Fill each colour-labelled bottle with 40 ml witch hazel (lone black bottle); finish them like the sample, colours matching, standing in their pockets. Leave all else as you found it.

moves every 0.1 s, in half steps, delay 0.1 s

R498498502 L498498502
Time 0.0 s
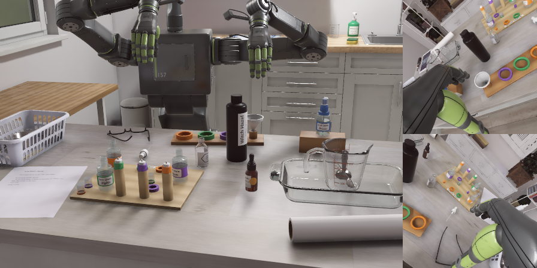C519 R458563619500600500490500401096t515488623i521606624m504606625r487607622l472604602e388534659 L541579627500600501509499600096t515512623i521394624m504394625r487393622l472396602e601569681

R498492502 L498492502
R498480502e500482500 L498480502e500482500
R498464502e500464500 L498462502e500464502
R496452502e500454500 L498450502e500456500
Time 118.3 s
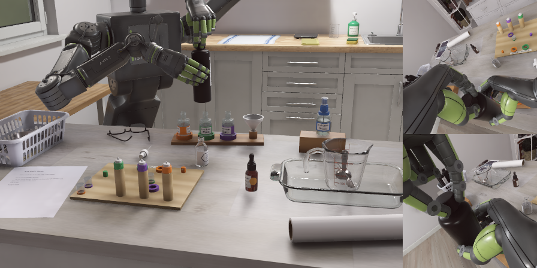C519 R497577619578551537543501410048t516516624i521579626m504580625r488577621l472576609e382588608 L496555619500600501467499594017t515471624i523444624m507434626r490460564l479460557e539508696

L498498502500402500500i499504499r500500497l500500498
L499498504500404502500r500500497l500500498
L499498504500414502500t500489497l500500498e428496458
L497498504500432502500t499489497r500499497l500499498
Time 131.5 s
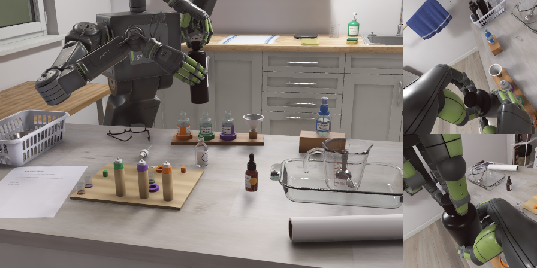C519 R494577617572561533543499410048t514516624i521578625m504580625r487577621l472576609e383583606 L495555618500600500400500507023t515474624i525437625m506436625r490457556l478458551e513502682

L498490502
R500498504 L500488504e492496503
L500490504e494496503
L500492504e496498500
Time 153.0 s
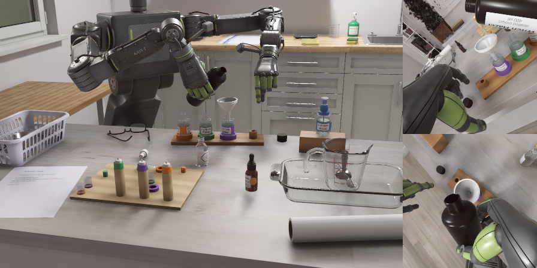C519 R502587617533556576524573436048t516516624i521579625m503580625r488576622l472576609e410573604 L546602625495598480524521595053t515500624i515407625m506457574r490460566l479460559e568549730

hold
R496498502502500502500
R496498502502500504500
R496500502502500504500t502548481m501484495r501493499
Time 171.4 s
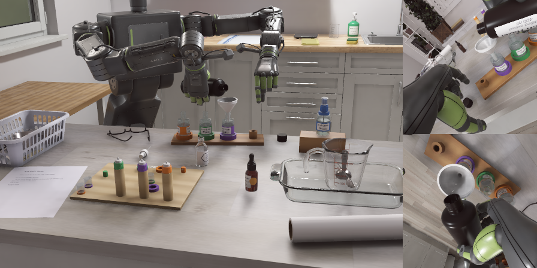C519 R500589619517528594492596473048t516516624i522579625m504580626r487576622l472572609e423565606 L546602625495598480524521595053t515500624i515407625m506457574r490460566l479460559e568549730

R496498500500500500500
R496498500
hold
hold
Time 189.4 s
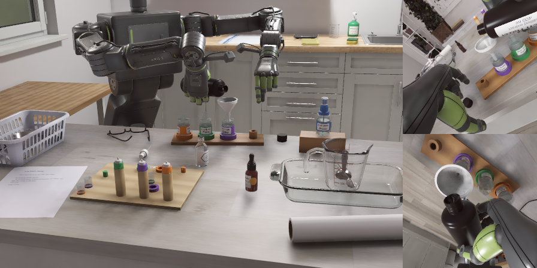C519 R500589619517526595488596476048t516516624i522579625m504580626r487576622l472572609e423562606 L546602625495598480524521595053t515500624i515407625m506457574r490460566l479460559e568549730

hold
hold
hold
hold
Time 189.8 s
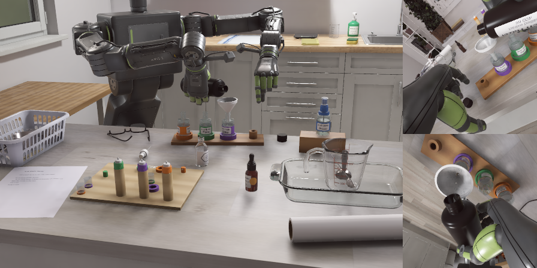C519 R500589619517526595488596476048t516516624i522579625m504580626r487576622l472572609e423562606 L546602625495598480524521595053t515500624i515407625m506457574r490460566l479460559e568549730

hold
hold
hold
hold
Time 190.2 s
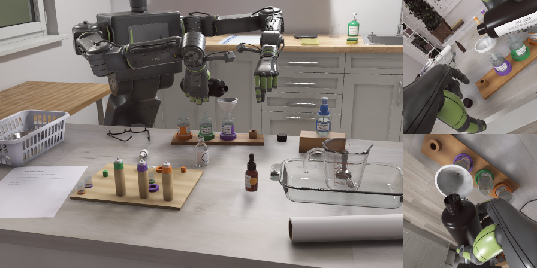C519 R500589619517526595488596476048t516516624i522579625m504580626r487576622l472572609e423562606 L546602625495598480524521595053t515500624i515407625m506457574r490460566l479460559e568549730

hold
hold
hold
hold
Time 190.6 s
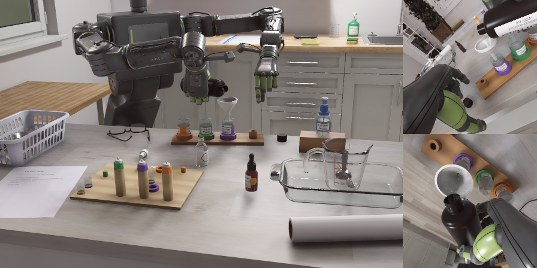C519 R500589619517526595488596476048t516516624i522579625m504580626r487576622l472572609e423562606 L546602625495598480524521595053t515500624i515407625m506457574r490460566l479460559e568549730

hold
hold
hold
hold
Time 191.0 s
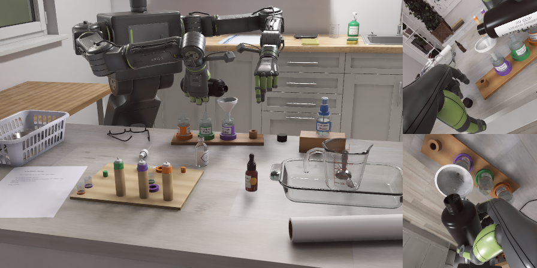C519 R500589619517526595488596476048t516516624i522579625m504580626r487576622l472572609e423562606 L546602625495598480524521595053t515500624i515407625m506457574r490460566l479460559e568549730

hold
hold
hold
hold
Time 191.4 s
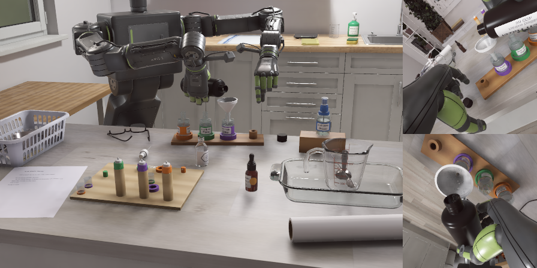C519 R500589619517526595488596476048t516516624i522579625m504580626r487576622l472572609e423562606 L546602625495598480524521595053t515500624i515407625m506457574r490460566l479460559e568549730

hold
hold
R496496502502500502500
hold
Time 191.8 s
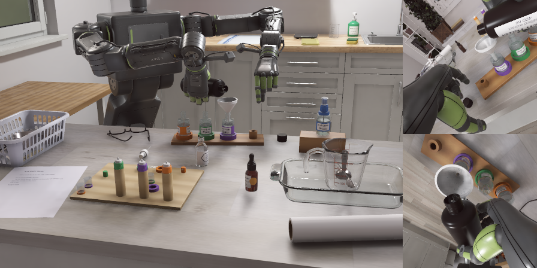C519 R500589619517526595488596476048t516516624i522579625m504580626r487576622l472572609e423562606 L546602625495598480524521595053t515500624i515407625m506457574r490460566l479460559e568549730

R498498502500500500500
R496498500
hold
R496496500
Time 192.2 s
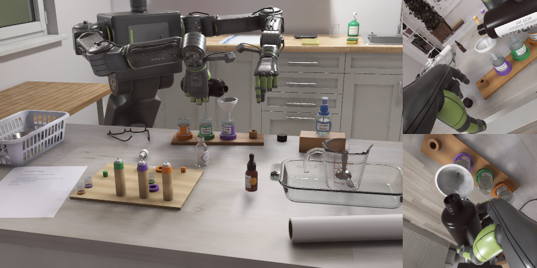C519 R500589619517525595488596477048t516516624i522579626m504580626r487576622l472572609e424562606 L546602625495598480524521595053t515500624i515407625m506457574r490460566l479460559e568549730

hold
hold
hold
hold
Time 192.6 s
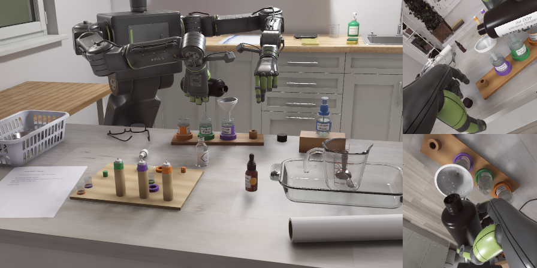C519 R500589619517525595488596477048t516516624i522579625m504580626r487576622l472572609e424562606 L546602625495598480524521595053t515500624i515407625m506457574r490460566l479460559e568549730

hold
hold
hold
hold
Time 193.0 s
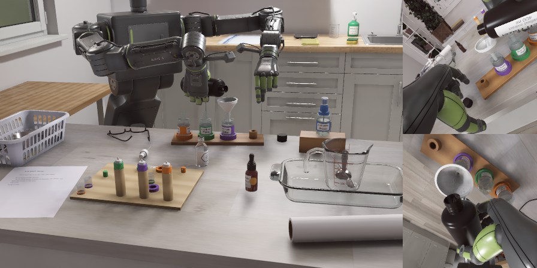C519 R500589619517525595488596477048t516516624i522579625m504580626r487576622l472572609e424562606 L546602625495598480524521595053t515500624i515407625m506457574r490460566l479460559e568549730

hold
hold
hold
hold
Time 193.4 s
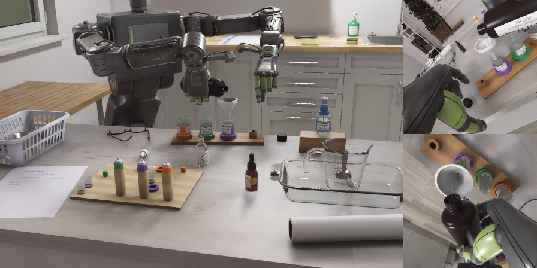C519 R500589619517525595488596477048t516516624i522579625m504580626r487576622l472572609e424562606 L546602625495598480524521595053t515500624i515407625m506457574r490460566l479460559e568549730

hold
hold
hold
hold
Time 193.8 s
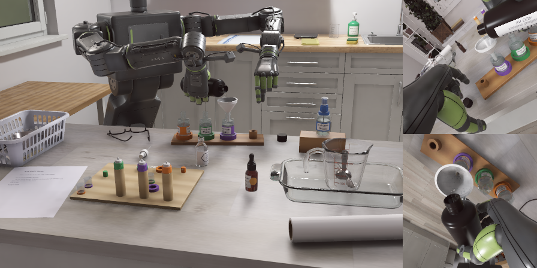C519 R500589619517525595488596477048t516516624i522579625m504580626r487576622l472572609e424562606 L546602625495598480524521595053t515500624i515407625m506457574r490460566l479460559e568549730

hold
R496500502496500497500
R496502502491500491500
R496502502489500489500
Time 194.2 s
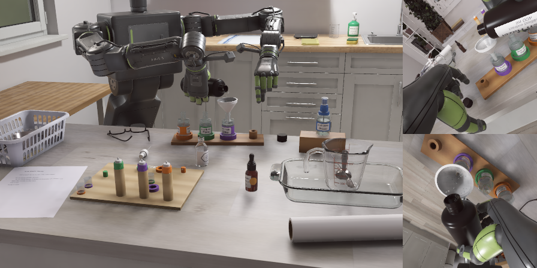C519 R500589619517526595488596476048t516516624i522579625m504580626r487576622l472572609e423562606 L546602625495598480524521595053t515500624i515407625m506457574r490460566l479460559e568549730

R494502501487500490500
R496500500486500488500
R496498500486500488500e479492493
R496496502486500488500
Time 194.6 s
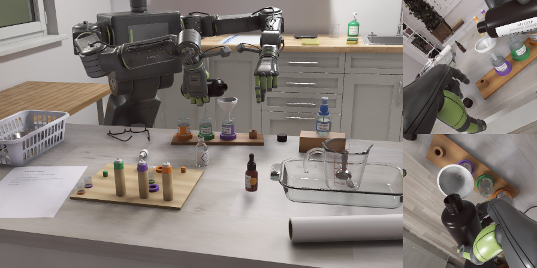C519 R500590619520534592496594466048t516516624i522579625m504580626r487576622l472572609e418563604 L546602625495598480524521595053t515500624i515407625m506457574r490460566l479460559e568549730

R498492498482500484500
R503480494461500464500
R507468489443500448500
R501472494459500463500
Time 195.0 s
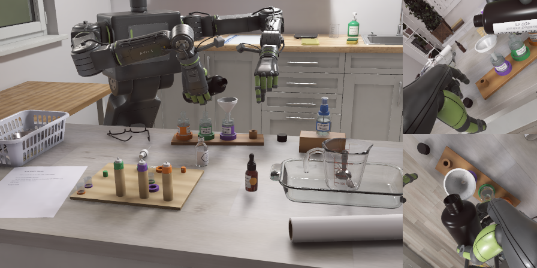C519 R501589618526547584511585449048t516516624i522579625m504580626r487576622l472572609e411561602 L546602625495598480524521595053t515500624i515407625m506457574r490460566l479460559e568549730

hold
hold
R500498500500500500500
R498498502
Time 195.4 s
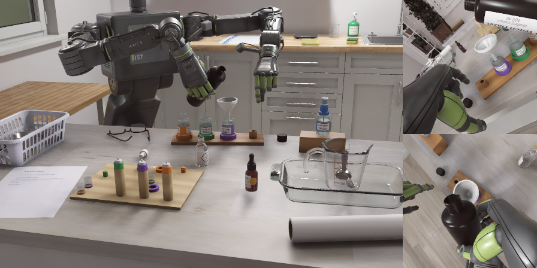C519 R502586616535557574524571434048t516516624i522579625m504580626r487576622l472572609e405561601 L546602625495598480524521595053t515500624i515407625m506457574r490460566l479460559e568549730

hold
hold
hold
hold
